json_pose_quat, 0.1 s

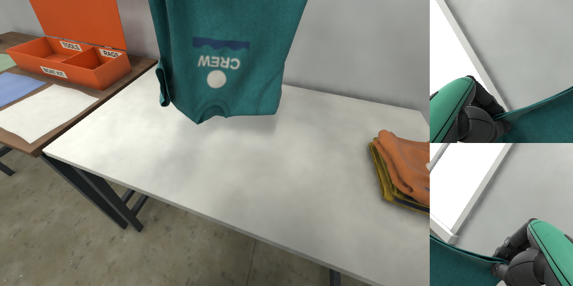R 577 -207 479, 71 26 -65, 65 11 75, 0, tips 16 39 125, 22 53 126, 4 48 126, -13 47 121, -27 49 110. L 575 41 479, 69 -33 -65, -64 16 -75, 0, tips 13 -40 125, 17 -53 126, 3 -49 126, -13 -47 122, -28 -49 109. Base. Head -4 36. Camera 175 -6 423, 67 -6 -74, -7 -100 1
{"right": {"position": [0.577, -0.207, 0.479], "rotation": [0.219, 0.565, 0.711, 0.356], "gripper": 0.000, "thumb": [0.016, 0.039, 0.125], "index": [0.022, 0.053, 0.126], "middle": [0.004, 0.048, 0.126], "ring": [-0.013, 0.047, 0.121], "little": [-0.027, 0.049, 0.110]}, "left": {"position": [0.575, 0.041, 0.479], "rotation": [0.201, -0.532, 0.736, -0.367], "gripper": 0.000, "thumb": [0.013, -0.040, 0.125], "index": [0.017, -0.053, 0.126], "middle": [0.003, -0.049, 0.126], "ring": [-0.013, -0.047, 0.122], "little": [-0.028, -0.049, 0.109]}, "base": [0.000, 0.000, 0.000], "head": [-0.068, 0.630]}

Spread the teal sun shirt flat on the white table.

{"right": {"position": [0.572, -0.211, 0.477], "rotation": [0.213, 0.561, 0.717, 0.356], "thumb": [0.017, 0.064, 0.114], "index": [0.020, 0.037, 0.120], "middle": [0.005, 0.043, 0.122]}, "left": {"position": [0.563, 0.037, 0.476], "rotation": [0.198, -0.530, 0.740, -0.365], "thumb": [0.018, -0.066, 0.114], "index": [0.019, -0.036, 0.120], "middle": [0.004, -0.041, 0.122], "little": [-0.028, -0.050, 0.109]}}
